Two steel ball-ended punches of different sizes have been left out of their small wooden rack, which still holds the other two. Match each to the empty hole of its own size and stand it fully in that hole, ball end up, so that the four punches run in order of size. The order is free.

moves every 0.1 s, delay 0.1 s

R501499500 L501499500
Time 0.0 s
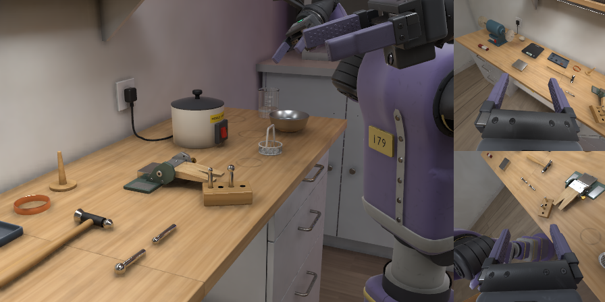C519 R532536512447557436448538577068e584558536 L523514361404527490489498599068e613530349

R501497500e506494499 L502496500
R502490500e515481497 L502490501e503488502
R503482501e519470497 L502482501e506476503
R502476501e517465498 L502475500e507468505
R501476500e513466499 L502475500e507468505
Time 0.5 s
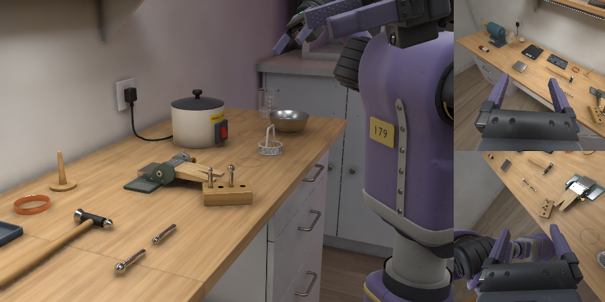C519 R532530512448557436448538577068e589550535 L523508361404527490489498599068e614524350

R500477500e511468498 L501478500e506470505
R500481500e511472497 L500482500e505475503
R501489500e512478496 L500489500e503483501
Re508489496 Le502493500
hold
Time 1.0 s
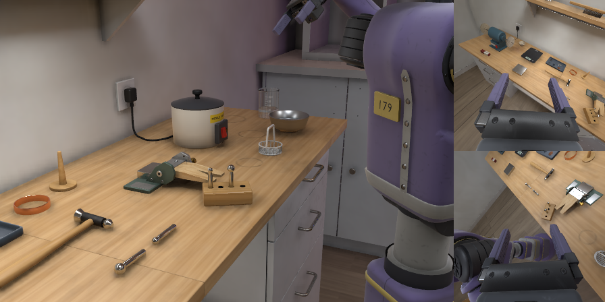C519 R532521512448557436448538577068e596533534 L523499361404527490489498599068e617510352

hold
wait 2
R501499500
R498499501501500501500
R494498502503499501500
R489496503504498502500
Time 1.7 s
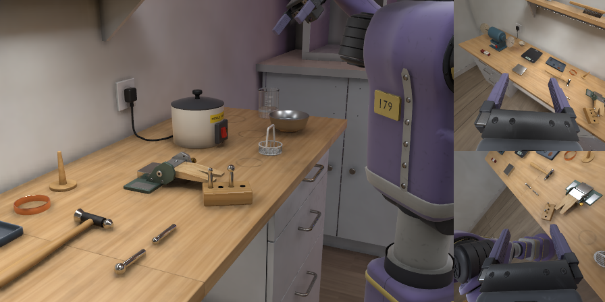C519 R531521512447557437448537577068e596533534 L523499361404527490489498599068e617509352

R483494503506498503500
R477493503508498504500
R472493503509497505500
R466492501509496506500
R461492498510495507500
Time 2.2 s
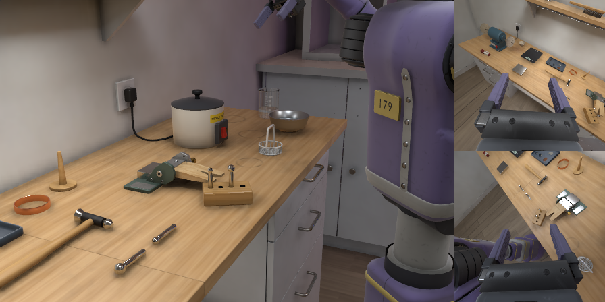C519 R520518514447561442442524578068e586527539 L523499361404527490489498599068e617509352

R455493494510493508500
R451495488510492508500
R447497483510492508500
R445501477508492509500 L502500499
R443506470507491509500
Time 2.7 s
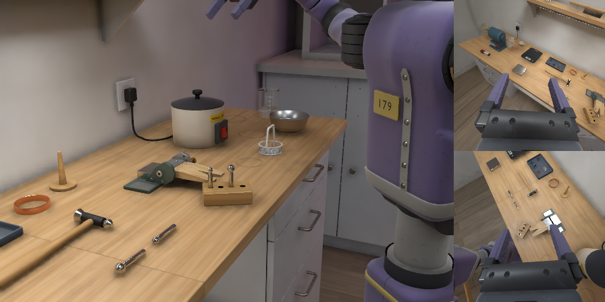C519 R494516509447565446430502571068e562520542 L522499361404527490489498599068e617510352

R444512463506490509500
R445519457505490508500
R449526451503491507500
R454532447501491506500e453521467
R459536445500493505500e457528462
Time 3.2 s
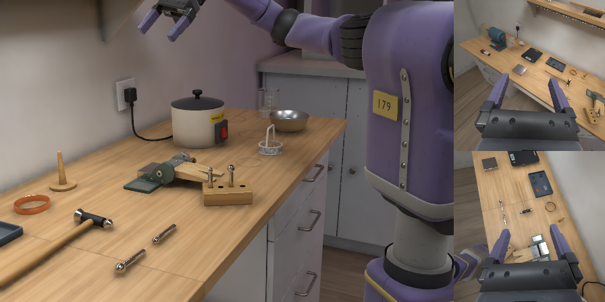C519 R463525487449563442419486556068e533524531 L522499361404527490489498599068e617510352

R464540445499495504500e464532458
R471543445498496503500e472533456
R480548445497497501500e479534455
R488552445497498499500e487535454
R496554447498499497500e493534454
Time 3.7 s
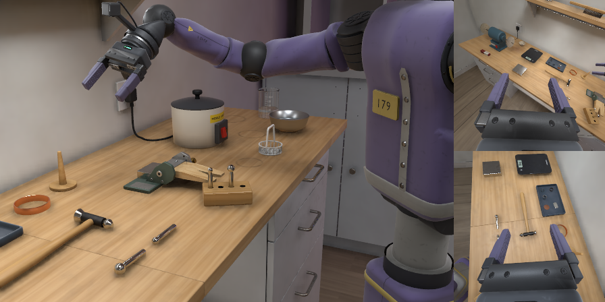C519 R445548456453559435414483547068e515541509 L522499361404527490489498599068e617510352

R503554449498499496500e499531456
R510553452499498495500e503528458
R516550456499498495500e507524461
R520546460499498495500e510521465
R521540465500498495500e510517469
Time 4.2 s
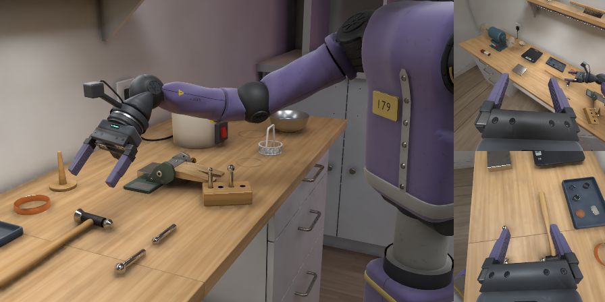C519 R447577429460561431411492545068e516557487 L522499360404527490489498599068e617510352

R521533470500498496500e509513473
R520526476500498496500e509509479
R517520482e507506483
R512513489500499498500e505503488
R508506495
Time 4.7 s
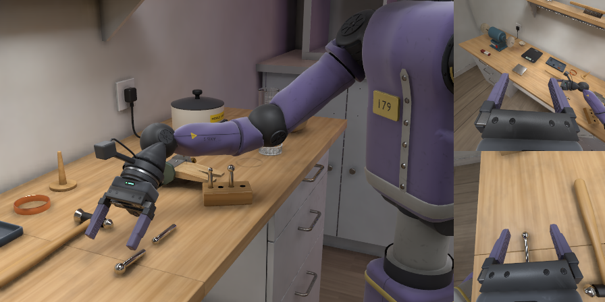C519 R457595413467564430409499541068e522565475 L523499360404527490489498599068e617510352

hold
hold
hold
R501499501
R501500501500500500492
R502502502
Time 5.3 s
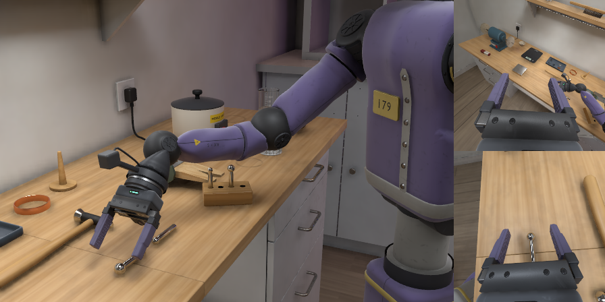C519 R459597411469564430409500541068e523565473 L523499360404527490489498599068e617510352

R502504502500500500473
R502508502
R502511502500500500479
R502512503
R502511502
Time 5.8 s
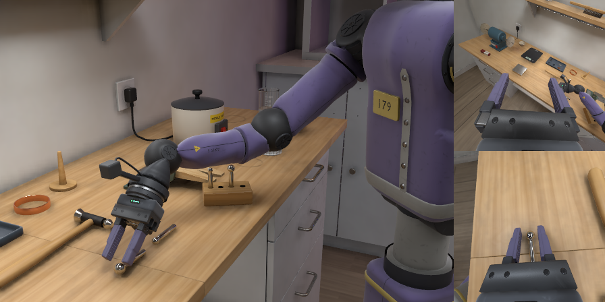C519 R459602412469564430409500541025e523566473 L523499360404527490489498599068e617510352

R502508502
R502505502
R501502502
hold
hold
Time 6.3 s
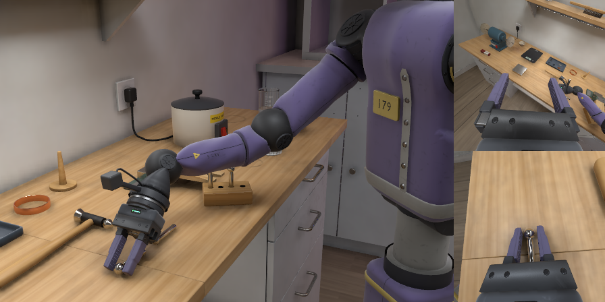C519 R459605412469564430409500541025e523566472 L523499360404527490489498599068e617510352

R502499501500500500475
hold
hold
hold
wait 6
R502497503
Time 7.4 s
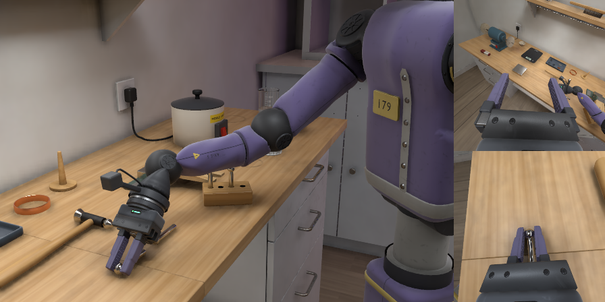C519 R459606412469564430409500541016e523565471 L523499360404527490489498599068e617510352

R503497503
R503498503
hold
hold
R502495501501500499509
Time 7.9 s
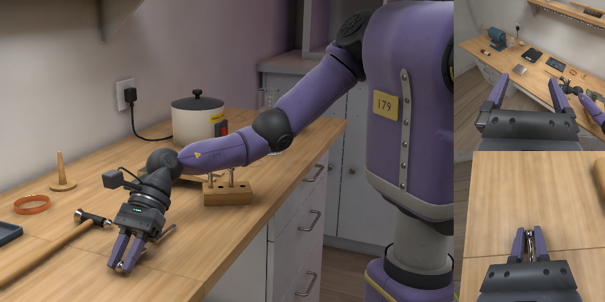C519 R459605412469564430409500541016e524566472 L523499360404527490489498599068e617510352

R502490502502500499500
R502483504504500498500
R503477506506500497509
R505473510508499496509
R507470513510499496509
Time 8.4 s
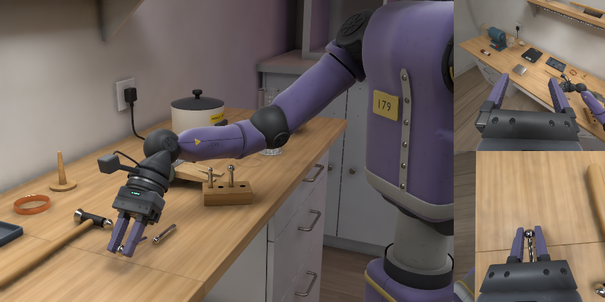C519 R460597414471571436409500541018e522565474 L523499360404527490489498599068e617510352

R507472514509500496509
R506477514507500496509
R505485510
R504491507
R503495504
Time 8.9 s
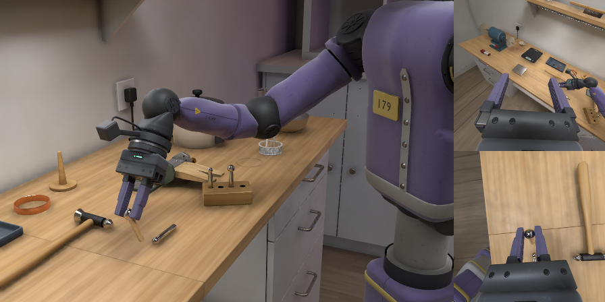C519 R463586420476580445409500540018e519561478 L523499360404527490489498599068e617510352

R502497503500500500500
hold
hold
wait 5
R501497501 L502497502
R501490501e495484504 L502490502e502485502
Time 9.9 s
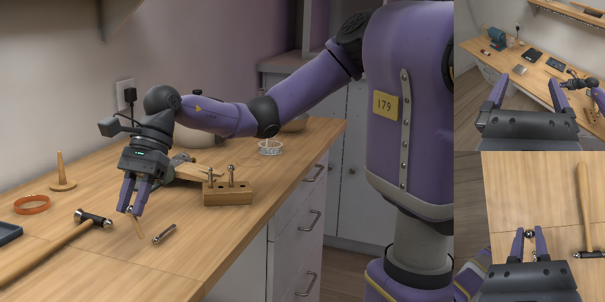C519 R463585420476580445409500540018e519561479 L523499360404527490489498599068e617510352

R501481501e493470509 L502482502e503476503
R501476502e493464509 L502476502e503470504
R501474502e493465507 L502474501e503468505
R501476502e495469504 L502476501e502471504
R501480502e497472502 L501481501e501475502
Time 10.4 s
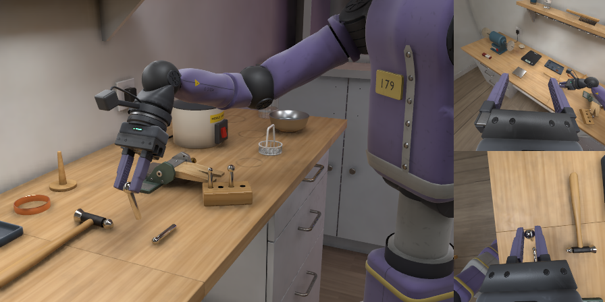C519 R463574420475580445409500541018e516548484 L523488360404527490489498599068e619498354

R501485502e498473502 L501485501e500480500
R502492501e498479501 Le499487499
hold
hold
hold
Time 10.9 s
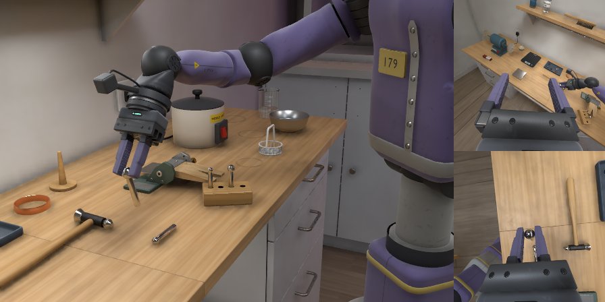C519 R463569420476580445409500541018e515536486 L523483360404527490489498599068e619490354

hold
R501498502500500500490
Re501504493
Re504510488
Re506513485
Re507512484
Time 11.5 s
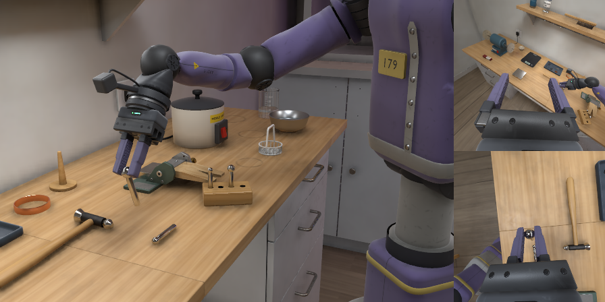C519 R463569421476580445408500540016e516539484 L523483360404527490489498599068e619491354

Re507511482
Re507509482
R504498504500501501500
R507496508499502501500
R512494517498504501500e509512512
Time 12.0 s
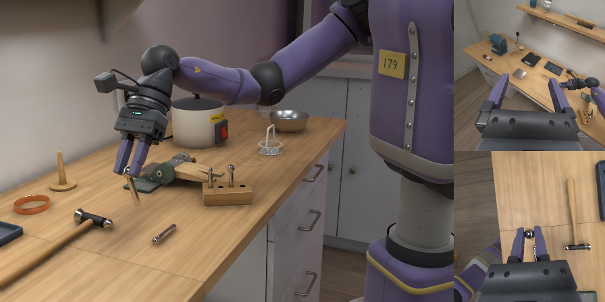C519 R463569421475580445409500541016e520545478 L523483360404527490489498599068e619491354

R517493524497506502500
R522494532497509503500 L502499502
R527495538496510503500
R529496541496511503500
R530497541496511503500e536515533
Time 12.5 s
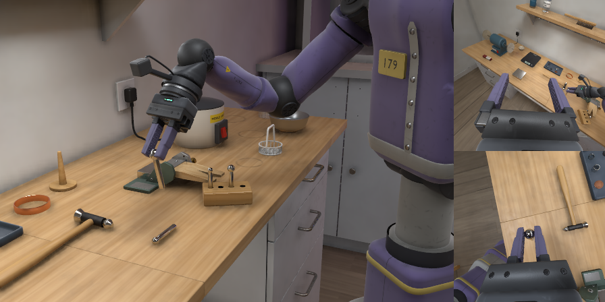C519 R473566435464575445415498553016e530555492 L523483360404527490489498599068e619490354

R530499542496511503500e541512531
R531500542496511503500e545508530
R531501541495511503500e550505527
R531503542495512504500
R530505542496512504500
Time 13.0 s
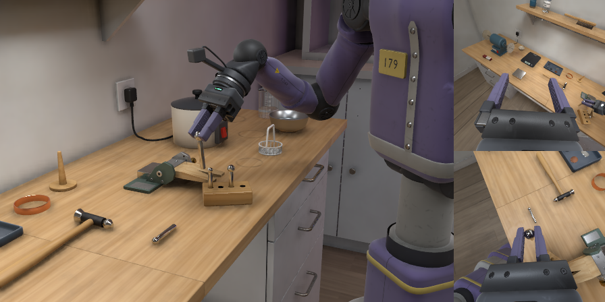C519 R489565458447567448429498570016e555560510 L523483361404527490489498599068e619490354

R530508541496511503500
R529513539495511503500e565493494
R527519536496511503500
R520525526498508502500
R511529515499504501500
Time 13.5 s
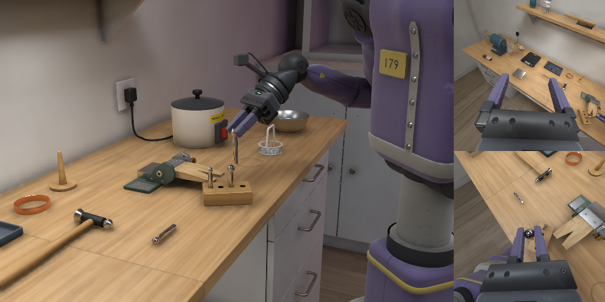C519 R505571480433559456445500584016e589556513 L523483361404527490489498599068e619490354

R505524507
R502515502
R501508501
R501503501
R502501501
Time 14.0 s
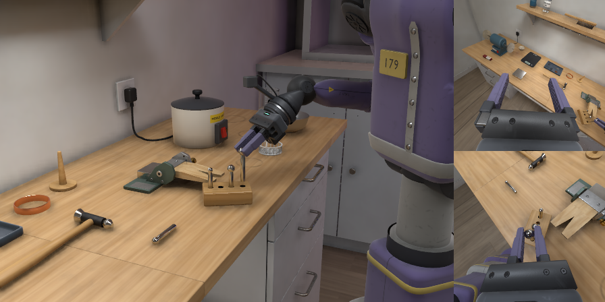C519 R507581484431558458448501585016e596555511 L523483361404527490489498599068e619490354

R501501501
hold
hold
R501499501
hold
hold
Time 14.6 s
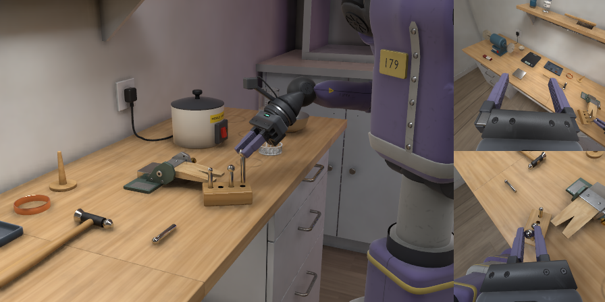C519 R507582484431558458448501585016e596555511 L523483361404527490489498599068e619490354

R501501501
R500504500
R500504500
R501503501
R501503501
R501503501
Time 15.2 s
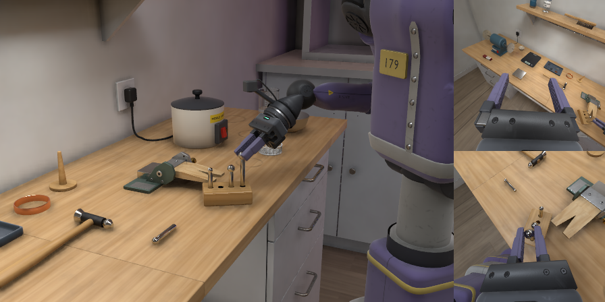C519 R507583484431558458448501585016e596555510 L523483361404527490489498599068e619490354

R501502501
hold
hold
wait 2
R501503501
R501507501500500501500
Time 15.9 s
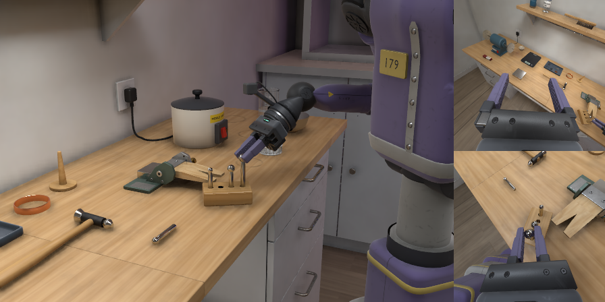C519 R507585484431558458448501585016e596555510 L523483361404527490489498599068e619490354

R501509501
R501509501
R501507501
R501505501500500501520
hold
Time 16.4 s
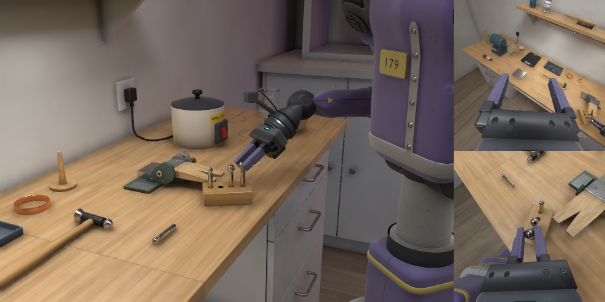C519 R507589484430558458448500585016e596555510 L523483361404527490489498599068e619490354

hold
hold
hold
hold
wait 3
R500495500
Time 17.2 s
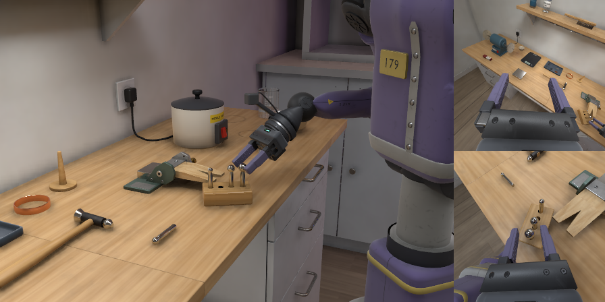C519 R507590484430557458448500585036e596555510 L523483361404527490489498599068e619490354

R498490498
R493486492500499500500
R487484484500497499500
R480486475500493499500
R474490468501489499500
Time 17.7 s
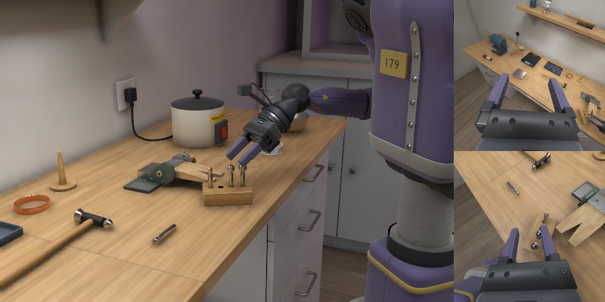C519 R503583478432558455445500584036e592558508 L523483361404527490489498599068e619490354

R471495465501487499500
R471499463501486499500
R471502463501485499500
R471505463502485499500
R472509464502486499500
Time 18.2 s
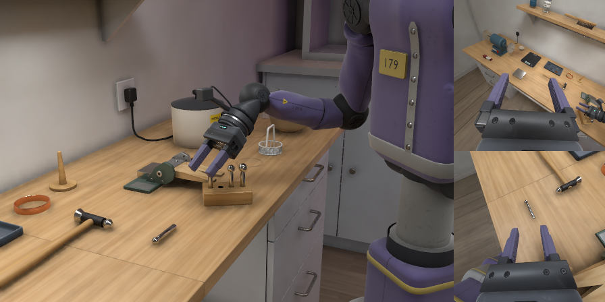C519 R487583457447561441426500567036e566565505 L523483361404527490489498599068e619490354

R472512465501486499500
R474516467501486499500
R476520470501487499500
R482522477501489499500
R489521485501492500500
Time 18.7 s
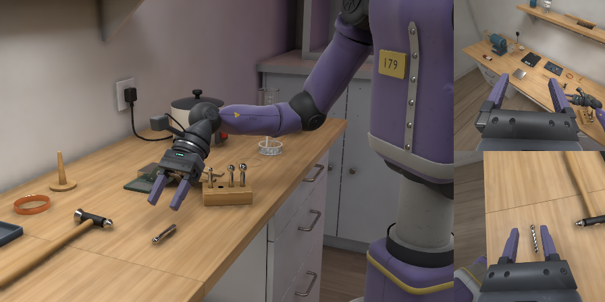C519 R472592439465564432411500546036e542562494 L523483360404527490489498599068e619490354

R495517492500496500500
R499511498
R501506500
R501503501
hold
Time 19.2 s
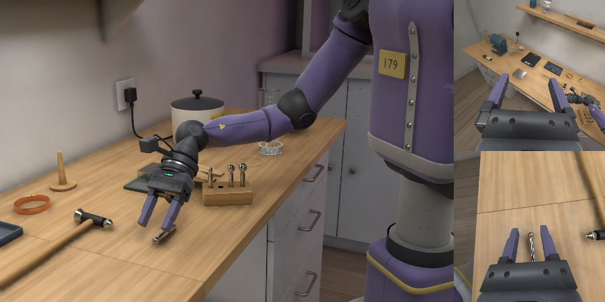C519 R469599435469564430409500541036e537560488 L523483361404527490489498599068e619490354

hold
hold
R501502501500500500495
R501506501500499500485
R501510501
R501512501500499500497
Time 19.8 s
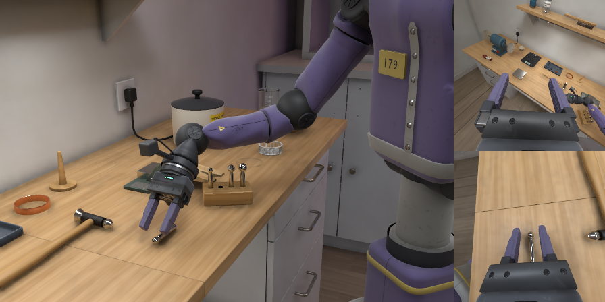C519 R469601435469564430409500541024e536560488 L523483360404527490489498599068e619490354

R501510501
R502507501
R501503502
R501500502
hold
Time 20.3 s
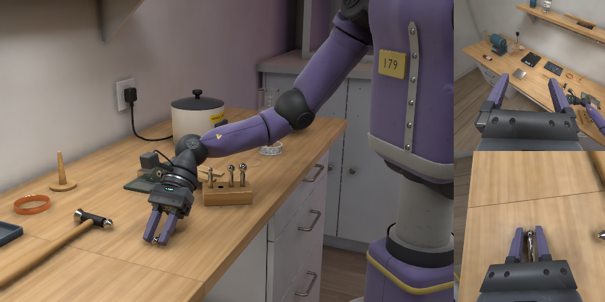C519 R469606435470564430408500540021e535559486 L523483360404527490489498599068e619490354

R501499501500500501479
hold
hold
hold
hold
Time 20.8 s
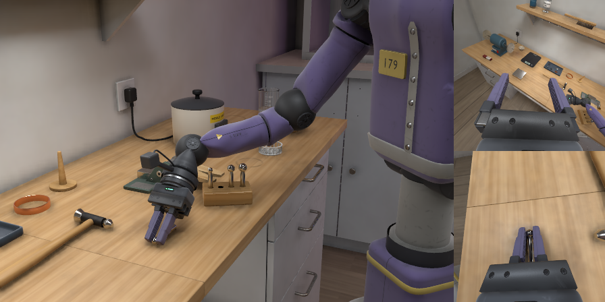C519 R469606435469564430408500540011e535559486 L523483360404527490489498599068e619490354

hold
R501496501501500499497
R501493501503501498500
R502488502506500497500e498499500
R503483503508500496509
R503480505510500495509
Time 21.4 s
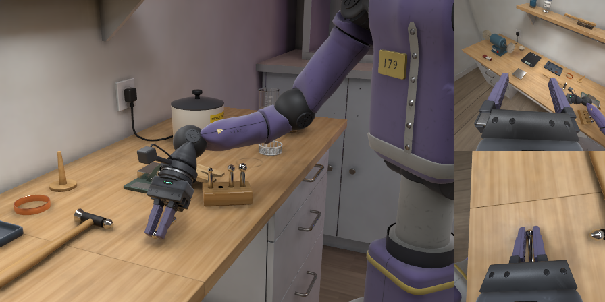C519 R470602436471570435408500540012e535559487 L523483360404527490489498599068e619490354

R503478508511500495509
R504478510512500495509
R506479511512500494500
R506481512511500494509
R505485511509500495500
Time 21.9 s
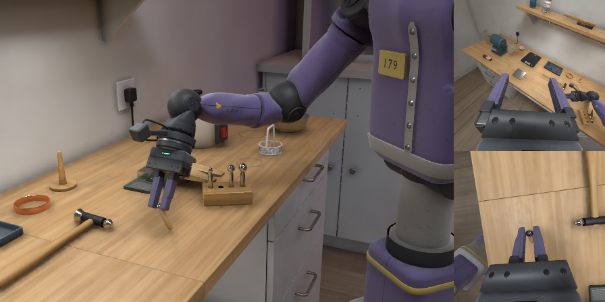C519 R472591440478585452409500541013e532556490 L523483360404527490489498599068e619490354

R504488509505499497500
R504491507502499499500
R503495504
R502498502
hold
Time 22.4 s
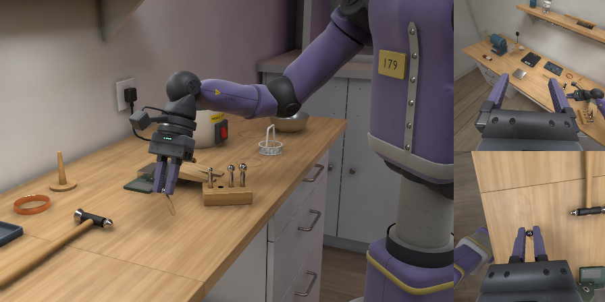C519 R473586443482589458408500540013e530554492 L523483361404527490489498599068e619490354

hold
R501496503499502501490
R502492505499504502500
R504487508498506503500
R506483511496509504500
R509481516495513505500e516508512
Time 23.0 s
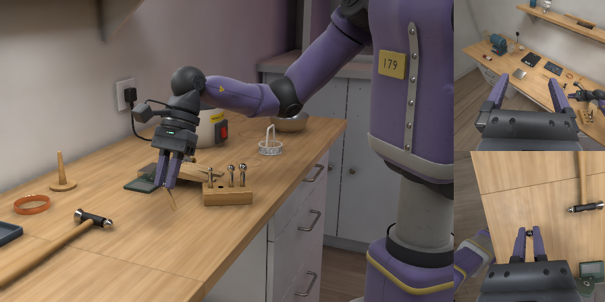C519 R474583445477587457411498545011e531555494 L523483360404527490489498599068e619490354

R512481521495515506500e521509514
R514483525495516506500e525509517
R515486527494516507500
R516489528494516507500
R517491529495516506500
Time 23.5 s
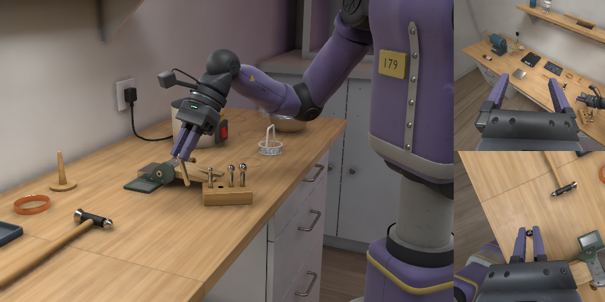C519 R480573457455579458427495568011e544560504 L523483361404527490489498599068e619490354

R518493529495516506500
R518496529494516507500
R518500529494517507500
R519503529495517506500
R518508527495516506500
